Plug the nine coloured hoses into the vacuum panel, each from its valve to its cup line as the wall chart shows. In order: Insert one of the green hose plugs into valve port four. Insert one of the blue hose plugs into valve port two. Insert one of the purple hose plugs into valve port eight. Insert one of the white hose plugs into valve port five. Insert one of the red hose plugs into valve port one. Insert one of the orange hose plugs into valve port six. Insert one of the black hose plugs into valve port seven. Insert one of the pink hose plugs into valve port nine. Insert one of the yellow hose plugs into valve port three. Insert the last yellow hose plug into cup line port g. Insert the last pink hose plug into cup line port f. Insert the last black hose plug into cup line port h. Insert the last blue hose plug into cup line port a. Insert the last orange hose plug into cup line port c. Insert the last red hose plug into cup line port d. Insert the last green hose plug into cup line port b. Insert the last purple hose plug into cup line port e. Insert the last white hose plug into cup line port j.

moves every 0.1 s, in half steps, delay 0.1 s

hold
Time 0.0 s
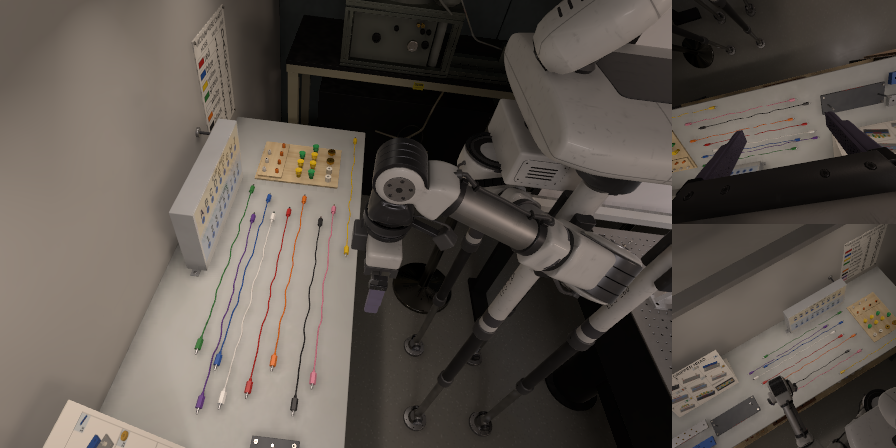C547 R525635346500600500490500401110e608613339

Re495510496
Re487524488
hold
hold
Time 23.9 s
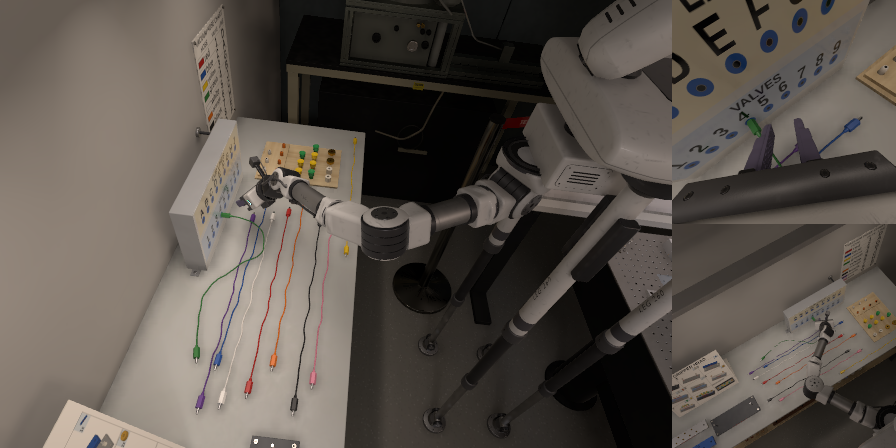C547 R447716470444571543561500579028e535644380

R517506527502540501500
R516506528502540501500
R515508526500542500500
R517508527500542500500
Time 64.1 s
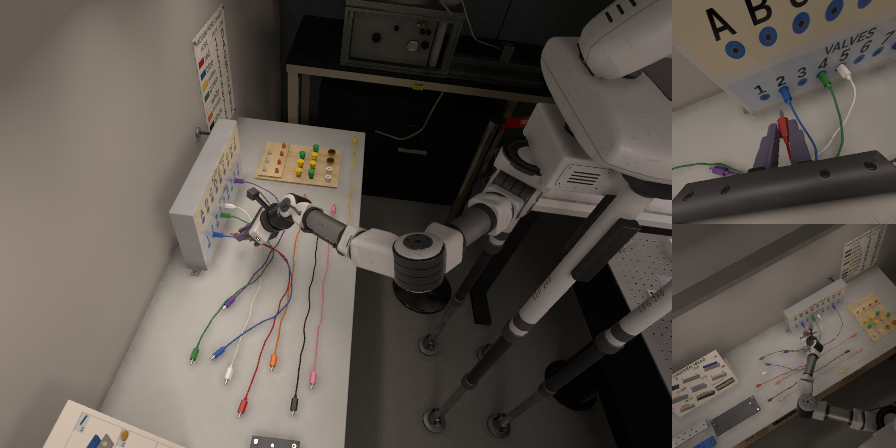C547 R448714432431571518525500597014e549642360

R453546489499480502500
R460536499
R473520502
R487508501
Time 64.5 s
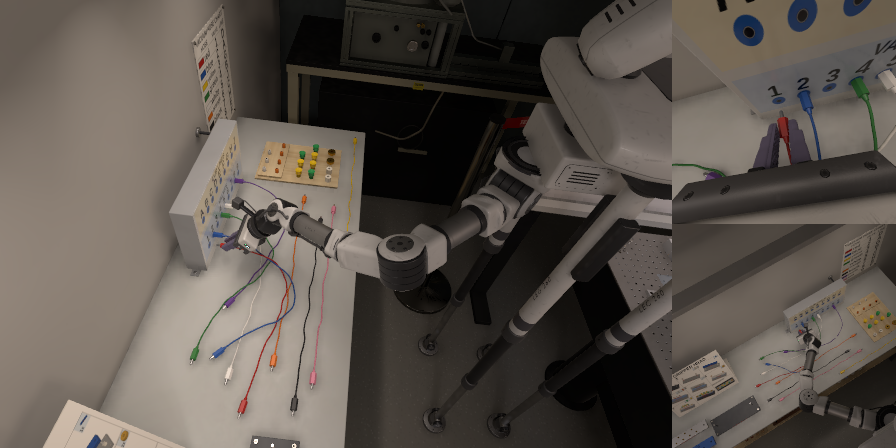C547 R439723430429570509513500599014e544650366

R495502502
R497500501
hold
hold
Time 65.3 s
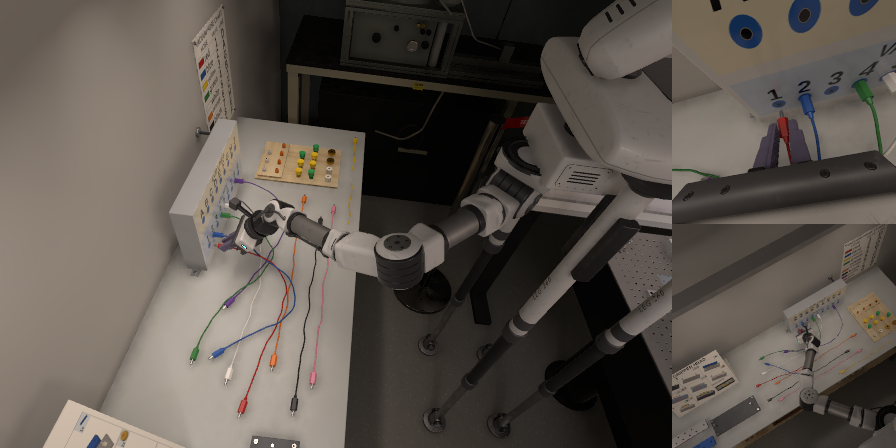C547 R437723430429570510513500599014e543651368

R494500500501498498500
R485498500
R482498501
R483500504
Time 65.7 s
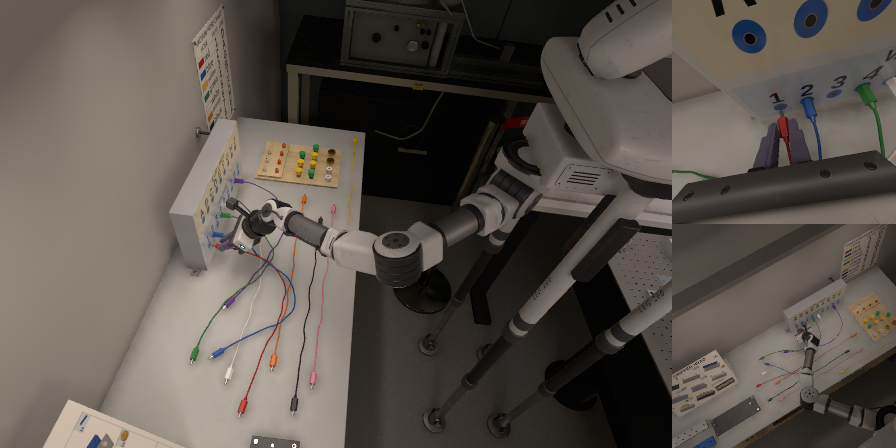C547 R435723430430571509513500599014e542651369

R482500501
R480500502
R475498503e488492519
R475500503499500502500e488498519
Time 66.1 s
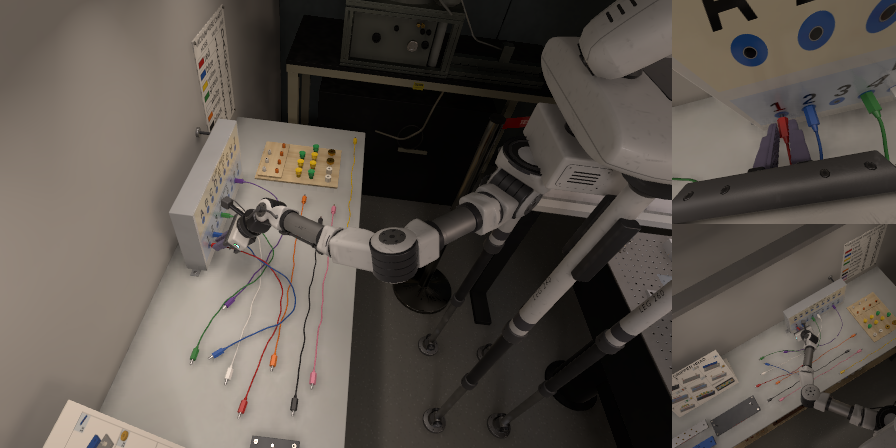C547 R433723431431571509512500599014e540651371

R478498502e493502512
R482500501
hold
hold
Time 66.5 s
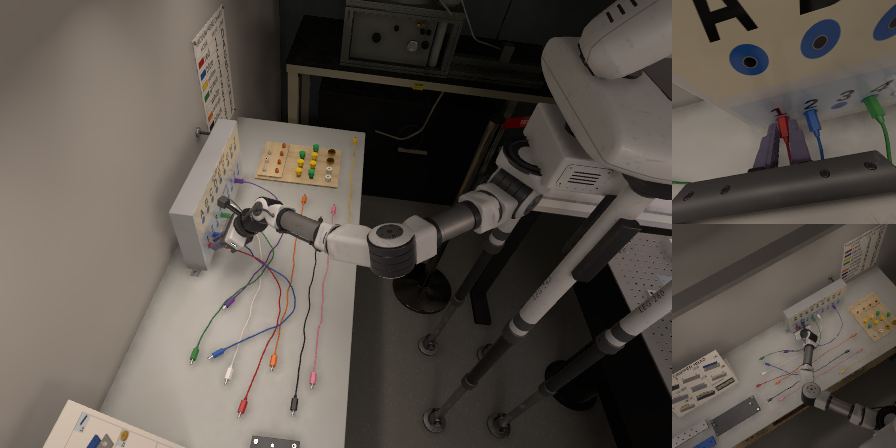C547 R431723431431572509512500599014e539650373

R494498500
R503498499
hold
hold
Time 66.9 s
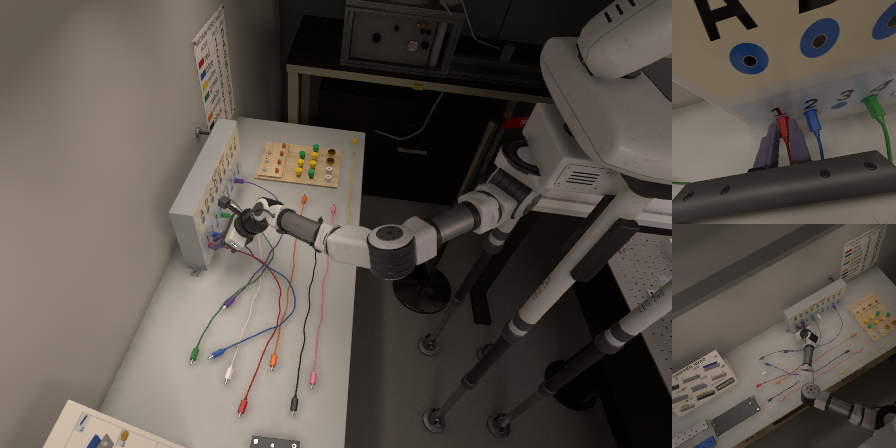C547 R431723431430571509513500599014e539651373

hold
hold
R503498499500500500510
hold
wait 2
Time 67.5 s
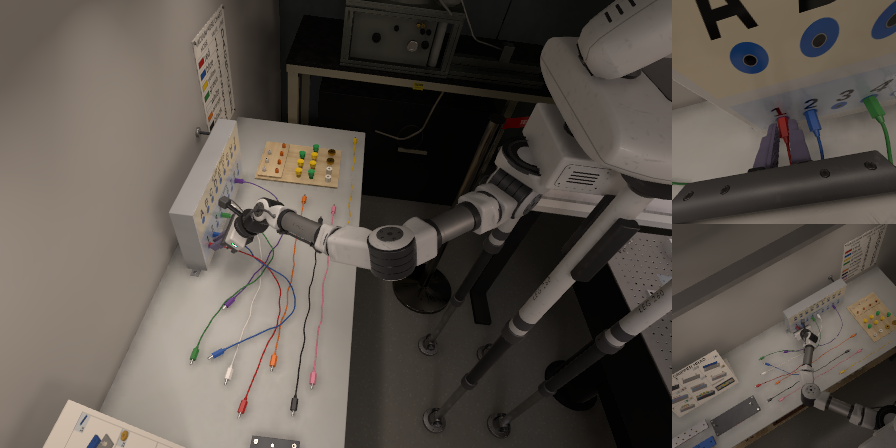C547 R431723431430571509513500599024e539651372

R502500501
hold
R508490501
R524470504500502500500
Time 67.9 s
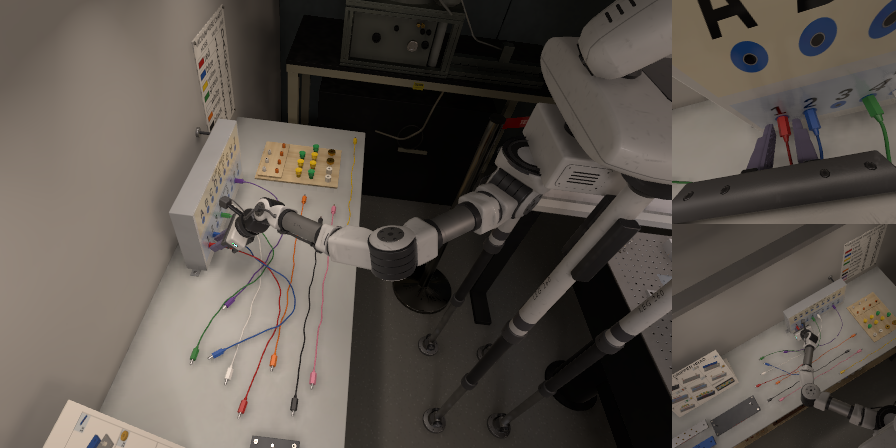C547 R432723431430571509513500599024e540651372

R541458515500510500504
R557460534500524500500
R563474547500534500500e523462470
R560490555500540500500
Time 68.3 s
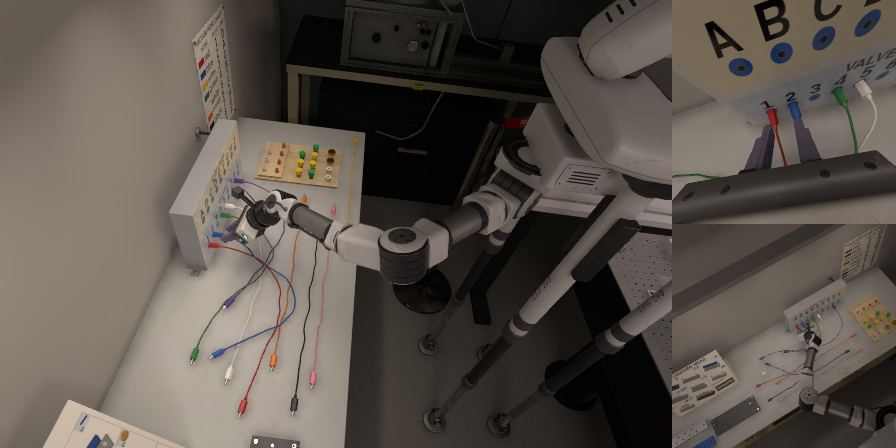C547 R441715435431571516524500597028e543646367

R553502556501540498500
R546508556501540498500
R545508553501540498500
R543506552500540500500e495462513
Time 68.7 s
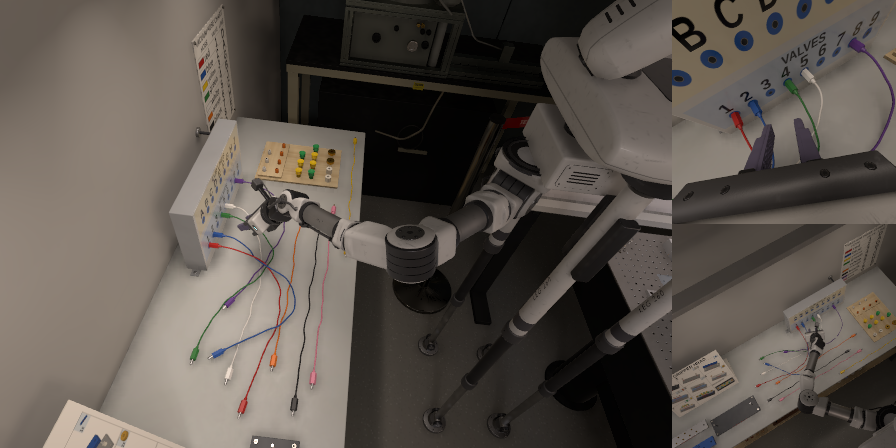C547 R452715447439571535550500587028e545641364

R542508550500540500500e492456519
R541508547500540500500e491458522
R539508546501540498500e491482518
R537506546501540498500e496524500
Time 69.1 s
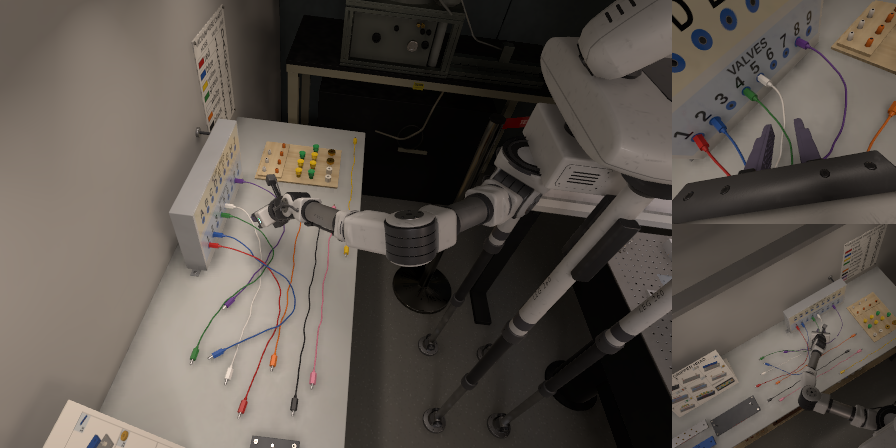C547 R462717458453571553575500566028e543632368

R539506548500540500500e502562484
R541506547500540500500
R542506550500542500500
R542508550501542498500
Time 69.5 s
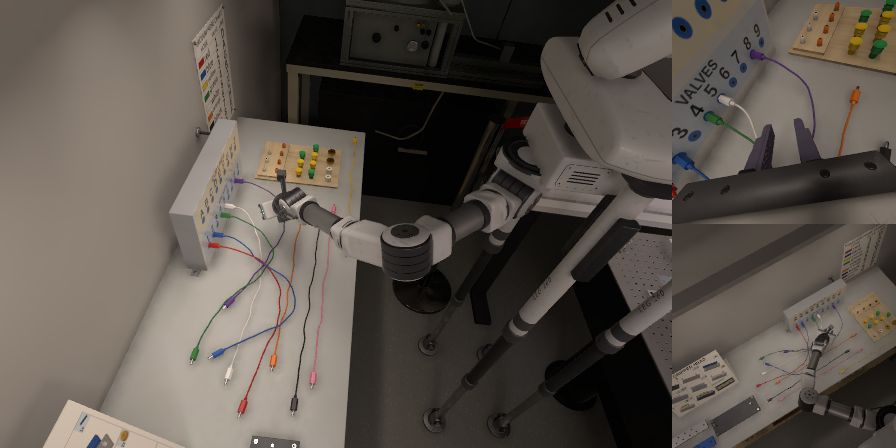C547 R469718466467571562589500546028e544642366

R543508552500540500500
R544508555500540500500
R547508558500540500500
R550510562500540500500
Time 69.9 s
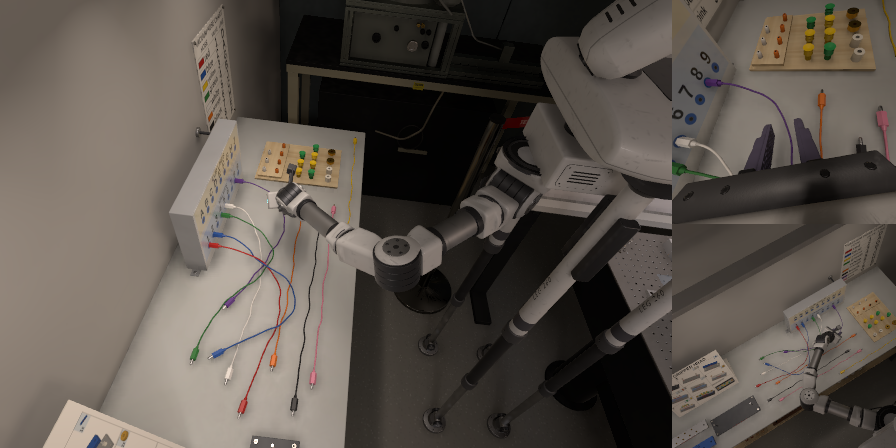C547 R479720479489571570599500515028e541657370

R555512566500536500500
R560520570500530500500
R552528562500520500500
R536538543
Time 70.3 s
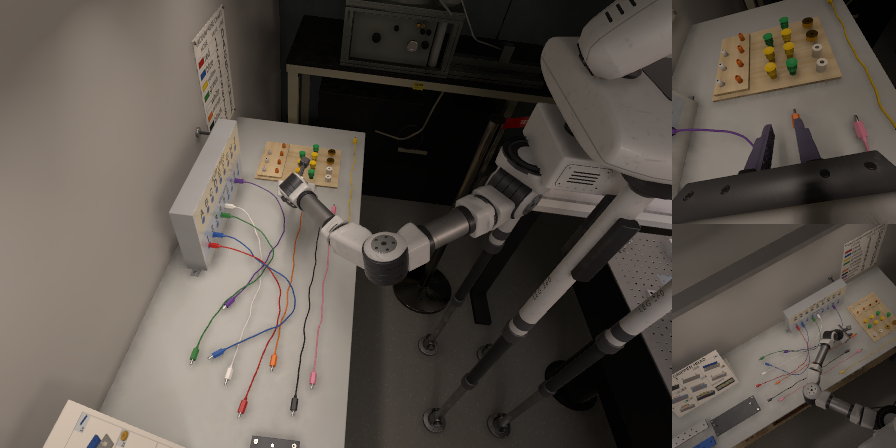C547 R490723491504571570600500494028e538661376

R518534520
R506518507
R501504503
R500500500
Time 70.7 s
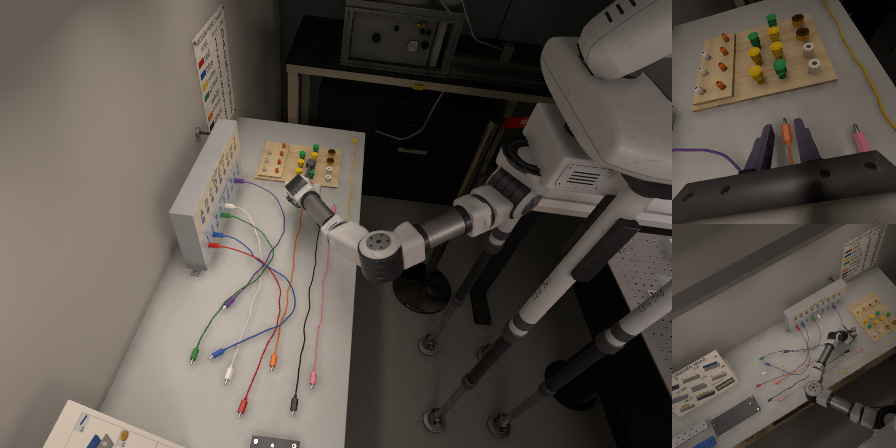C547 R493728495505571570600500493028e537664380

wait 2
R500512500501502498500
R498524499501504498500
R498532499
R498534499
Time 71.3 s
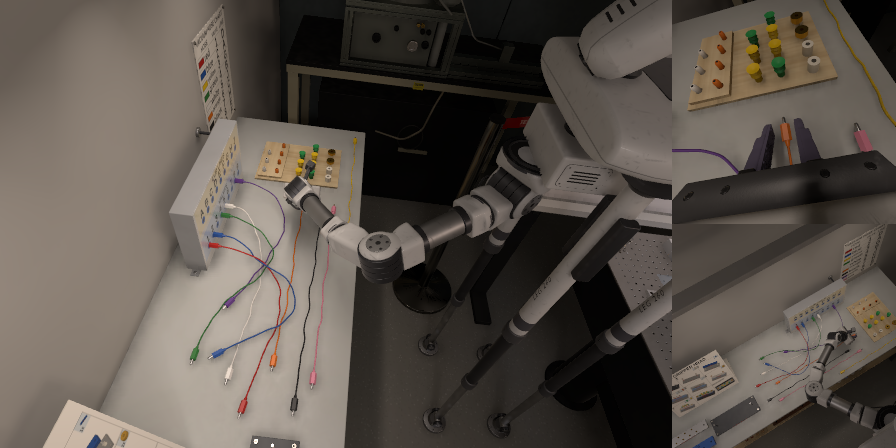C547 R493731495507571570600499491028e537668381

R500528500
R500518500
R500508500
hold
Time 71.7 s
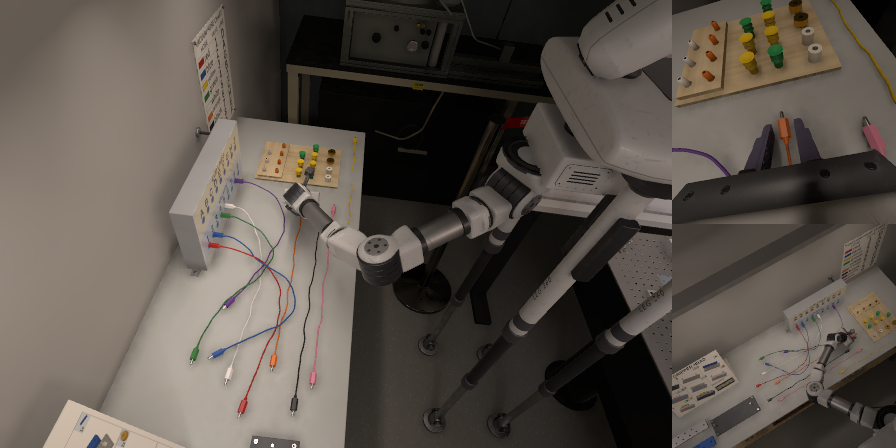C547 R493736495507571570600499491028e538670382

hold
R500500500500500500471
hold
hold
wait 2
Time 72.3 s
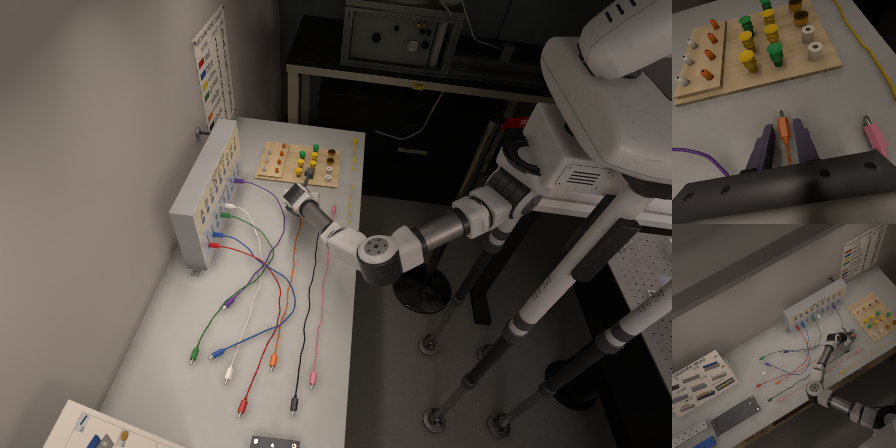C547 R493736495507571570600499491019e538670382

hold
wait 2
R496478494500496500500
R491456490500490500500
R480448485499480502500
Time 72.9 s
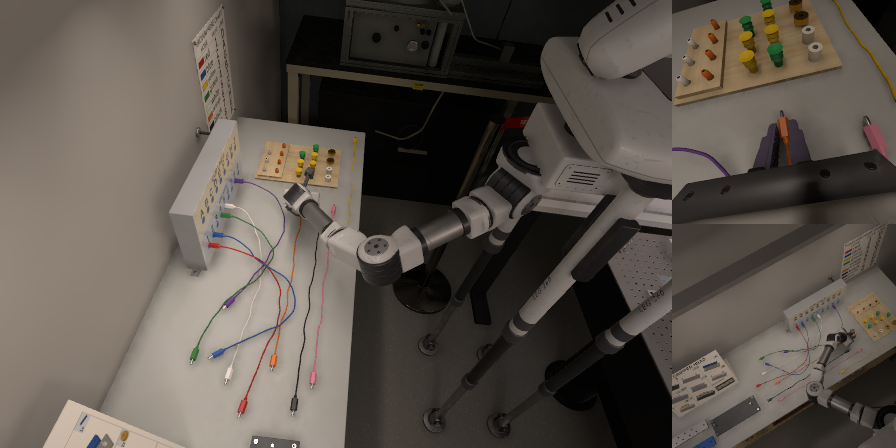C547 R493735495506571570600499492014e538669381

R469456485500470500500
R464464483500462500500
R462470482500460500500
R462478482499462502500
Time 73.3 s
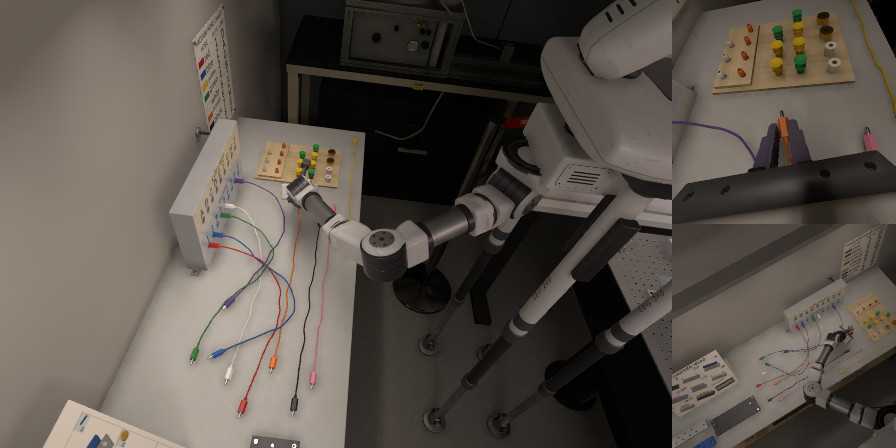C547 R486725491489571570599500515014e537654377

R461484484499462502500
R460486486500460500500
R463486485500460500500e492418529
R467486486500460500500e498472510
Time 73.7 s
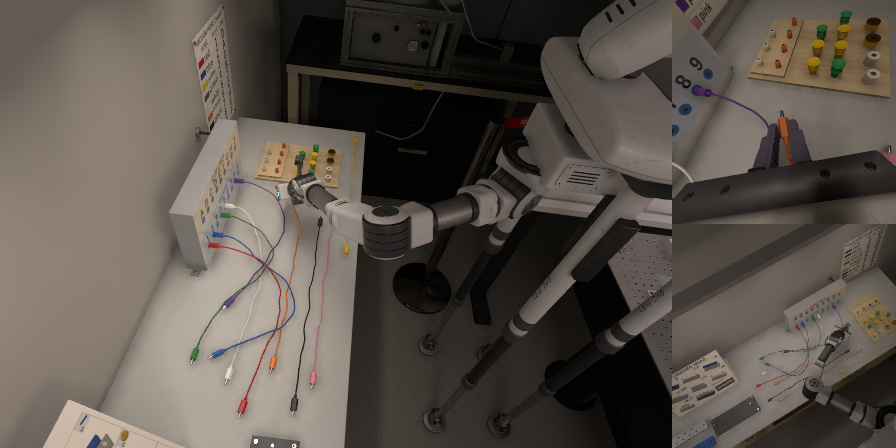C547 R479722489473571565592500539014e535640380

R467488486500460500500e503526488
R462486487502460501500e503550482
R460486486502460501500
R462486487500460500500
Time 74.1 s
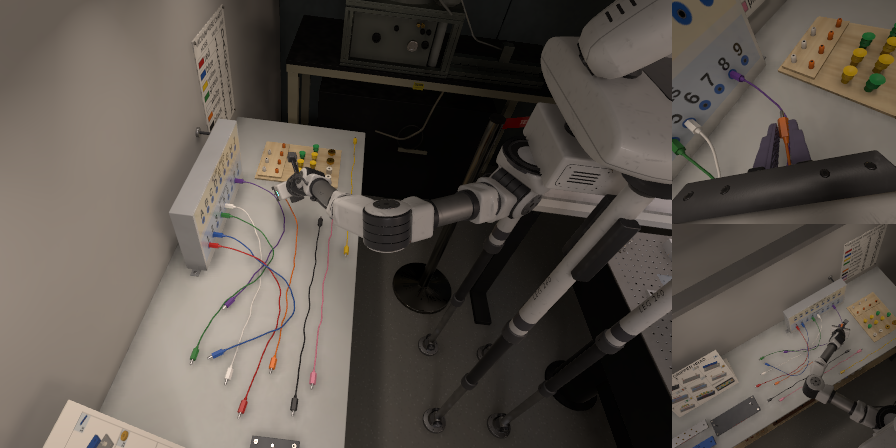C547 R472719486456571555578500562014e535641380

R463488485500460500500
R464488487499460502500
R462490487499460502500
R460490486499460502500e484510528
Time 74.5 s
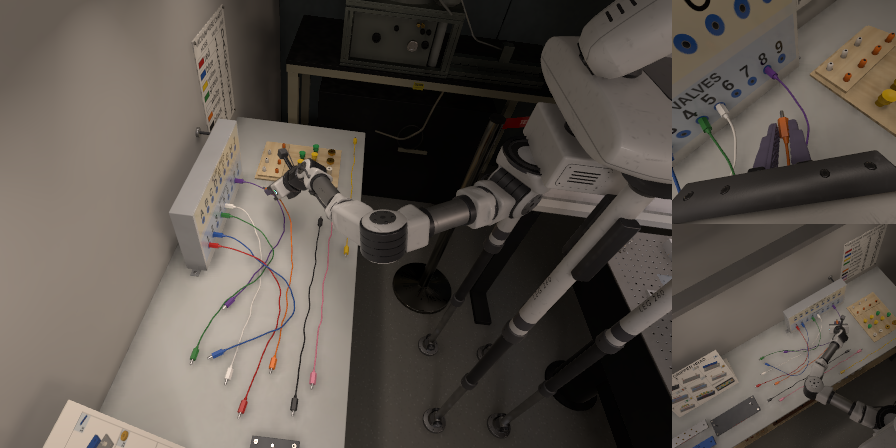C547 R464717483442571541557500582014e535648380

R459494485500460500500
R455496488500460500500
R453502489500462500500
R455524494499464502500
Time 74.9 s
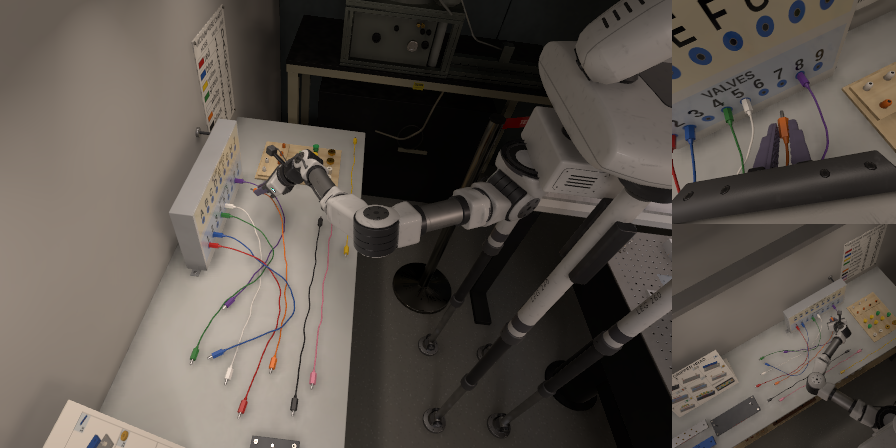C547 R454715480432571520528500596014e531652390

R456538497499468502500
R458540502499480502500
R464532503500492500500
R477518504
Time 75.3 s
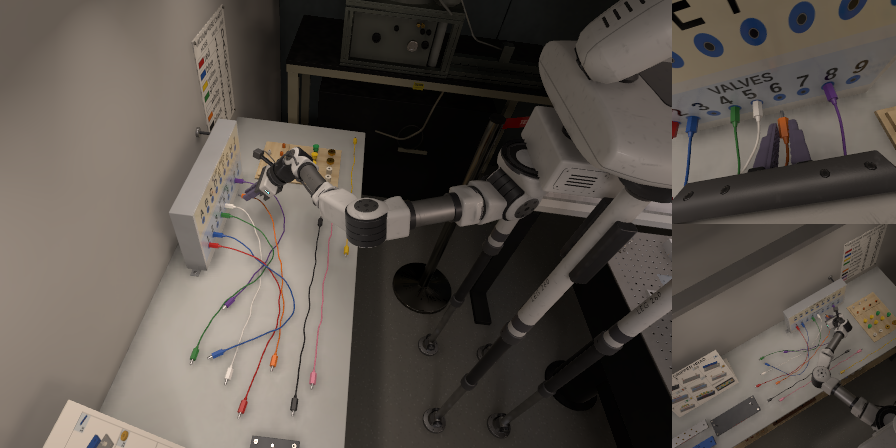C547 R446721479430571507510500599014e529657398

R489508500
R496500500
hold
hold
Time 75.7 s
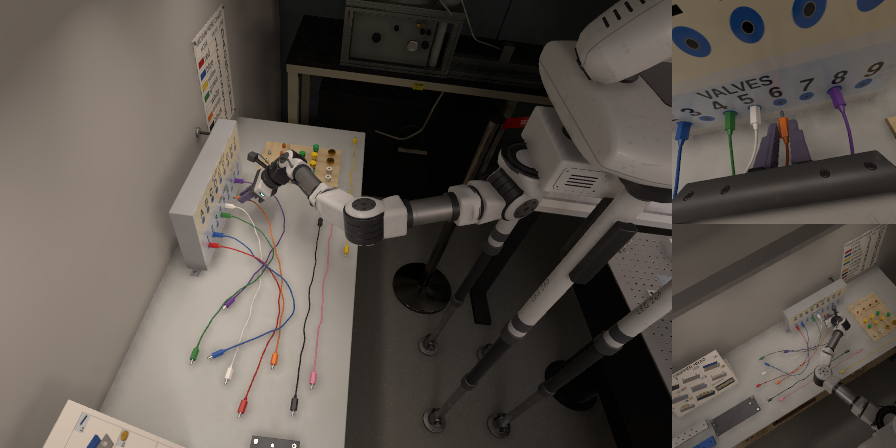C547 R443724480430571507510500600014e528659400

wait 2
R493502501
R484500502500498500500
R481500503
R481500503
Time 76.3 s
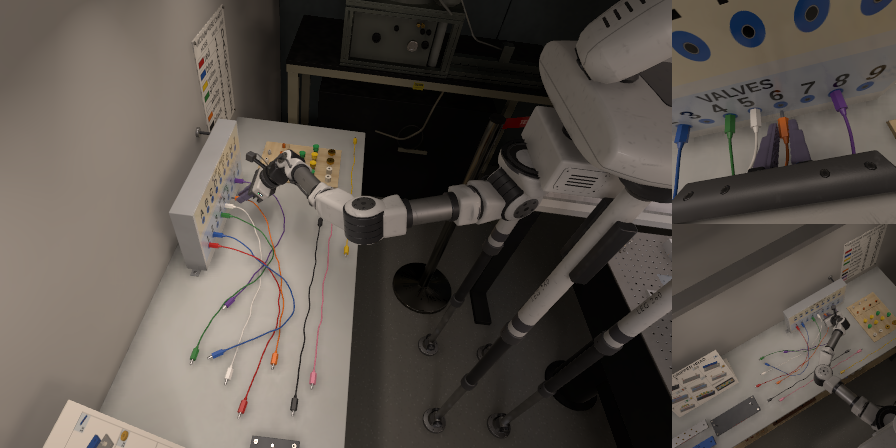C547 R441724480430571507509500600014e528659401

R482500501
R480498502
R475502503
R475502503
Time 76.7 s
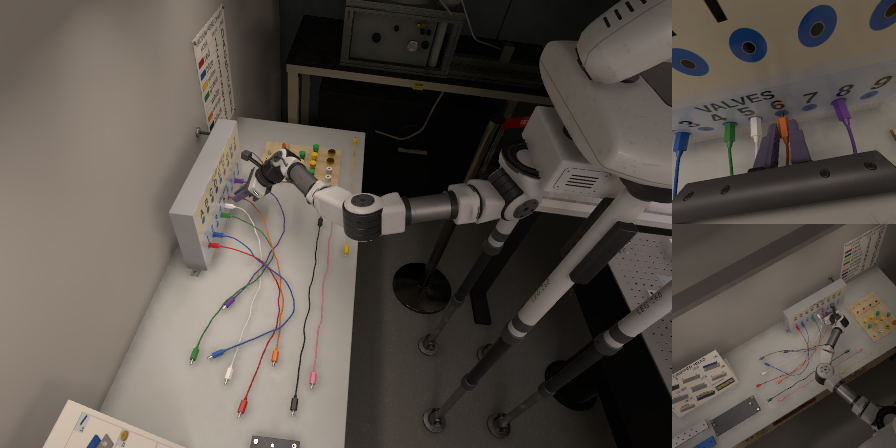C547 R437724480430571506509500600014e528659405

R478502502
R481502503
R484502502
hold
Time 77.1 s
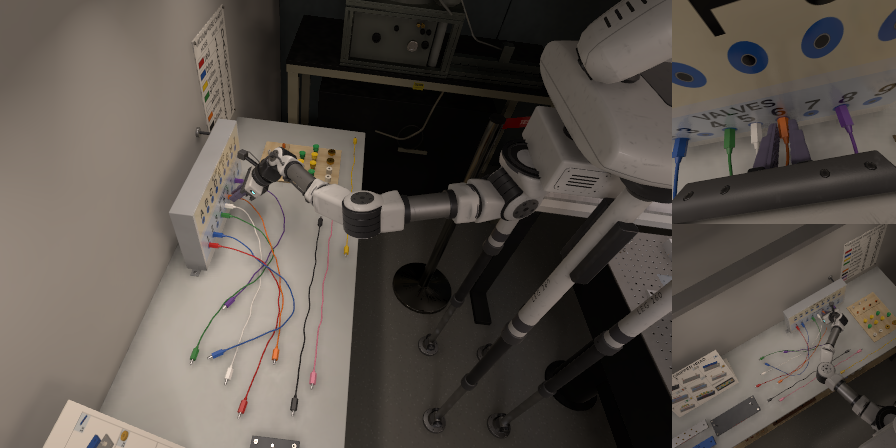C547 R436724480431572506509500600014e527659406

R493502501
R502502501
R503502499
hold
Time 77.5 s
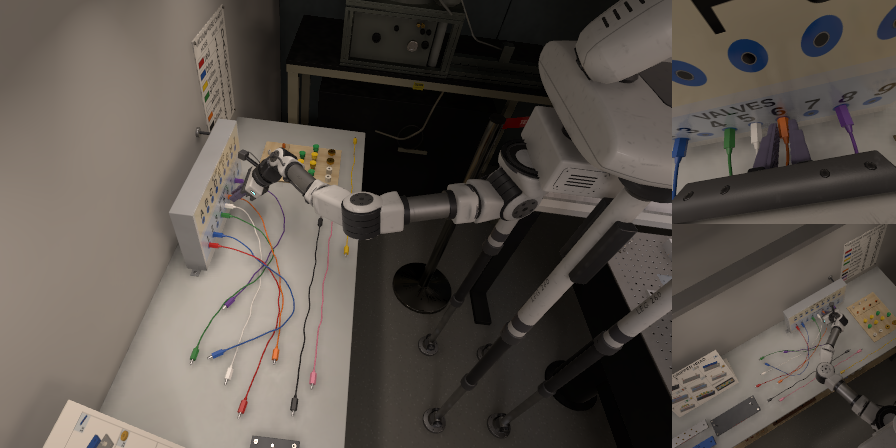C547 R436724480430571506509500600014e528659405

hold
R502500501500500500510
hold
hold
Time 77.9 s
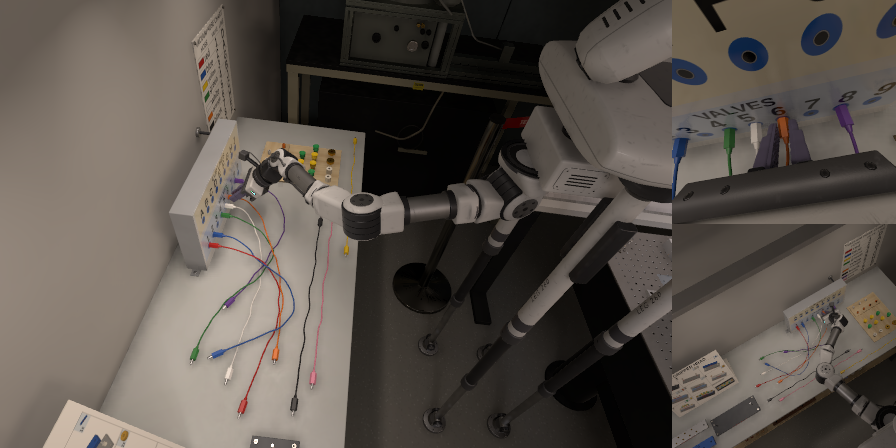C547 R436724480429570507509500600023e528660404

hold
R510490497
R525472497500504500500
R541460495500514500504
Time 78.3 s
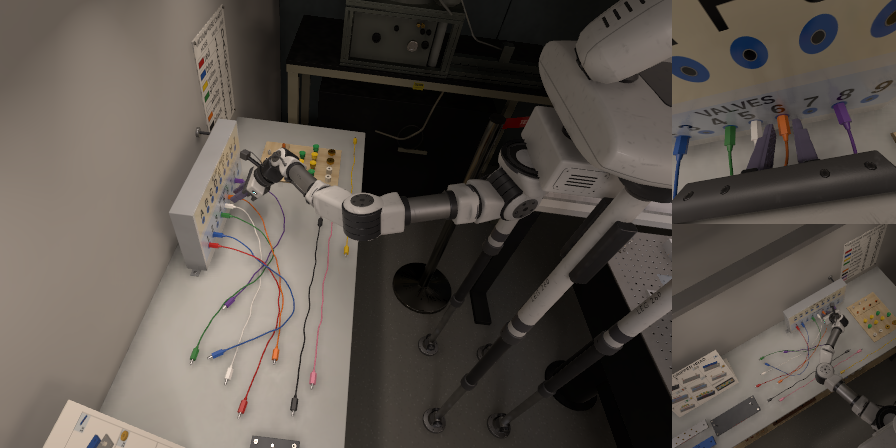C547 R438722480429571507509500600024e528659404

R555462492500526500500
R560476490500536500500e520470424
R560488490500540500500
R559498492499540497500
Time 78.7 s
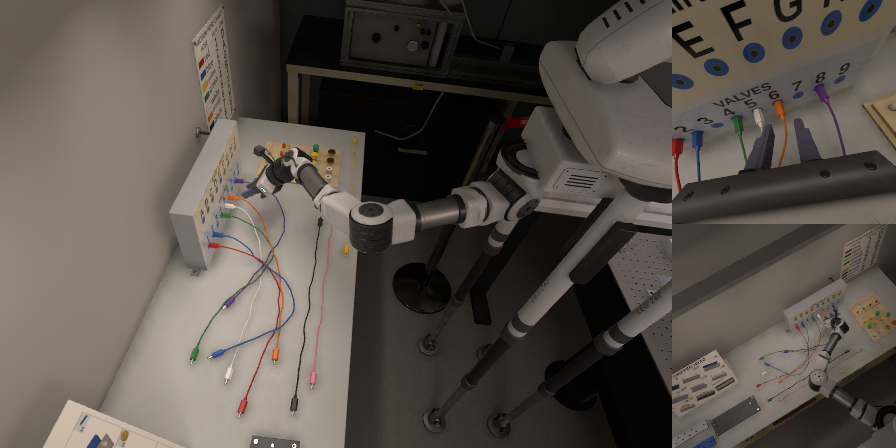C547 R449716479432570520529500596028e531654391

R557502493501540498500
R553506492501540498500
R549508490500540500500
R549508492500540500500
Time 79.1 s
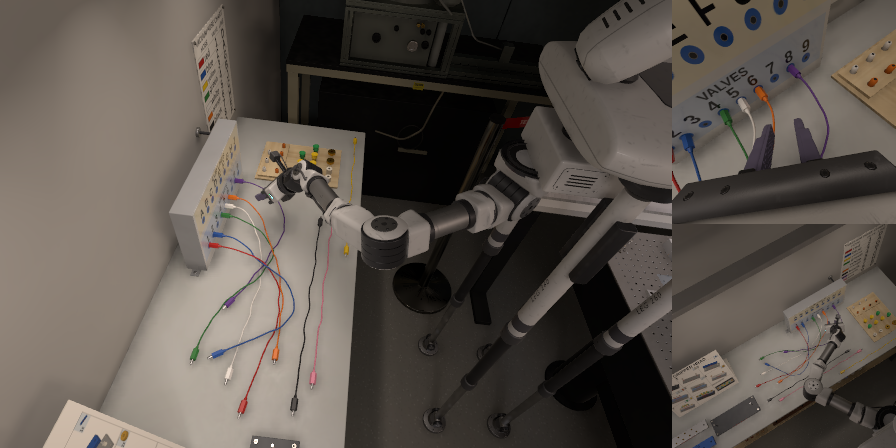C547 R462716477442570541557500582028e537649376

R548508494501540498500e518456471
R548508494501540498500e513444484
R548506494501542498500e512432492
R549506492499540497500e508436501
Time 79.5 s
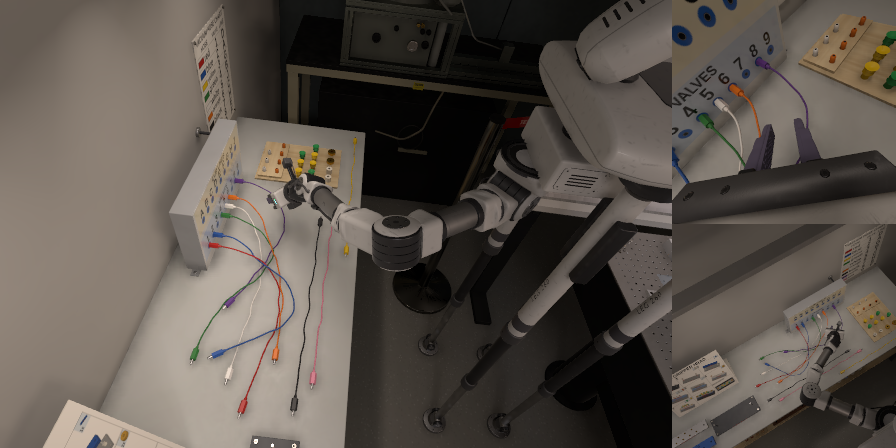C547 R471718475454570554576500565028e540643372

R544504492498538499500
R544506492500538500500
R548508494500540500500
R552508493501540498500
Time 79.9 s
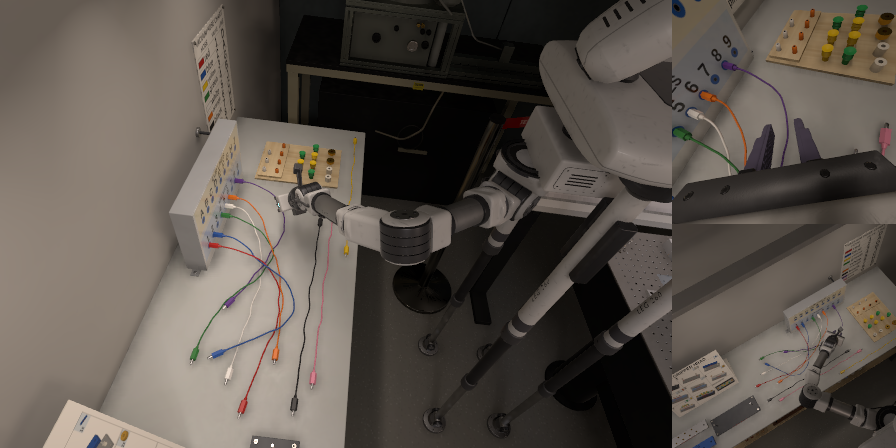C547 R480719474470571564591500542028e542636370

R554506494500542500500
R557508493500542500500
R559508494500542500500
R564512492501538498500
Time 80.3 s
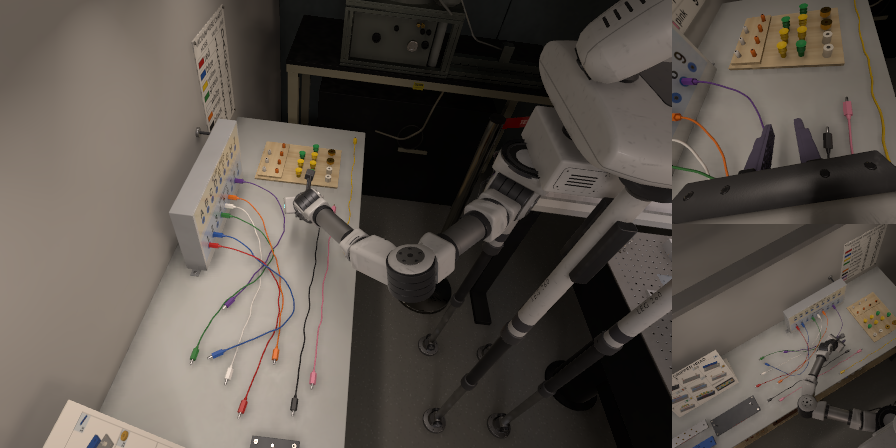C547 R492720472490571570599500514028e548652361

R571520490501536498500
R566528492500526500500
R550536495500514500500
R528534496
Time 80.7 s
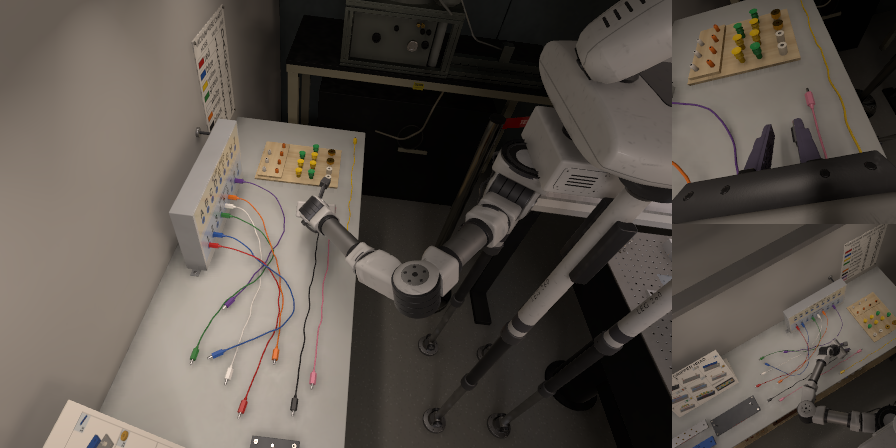C547 R505725470505571571600500492028e552660357

R513522499
hold
R500502500
hold
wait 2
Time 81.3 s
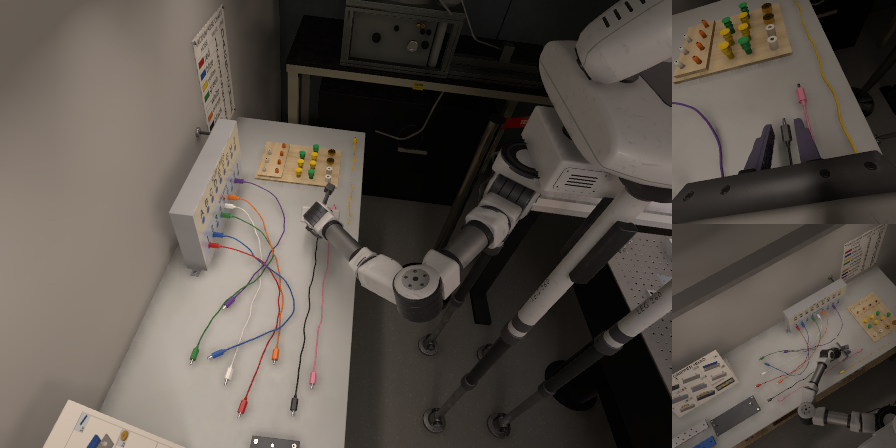C547 R508728470506571570600500492028e553663357

hold
hold
R500498500
hold
R500498500
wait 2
R498510499
R496522498500502500500
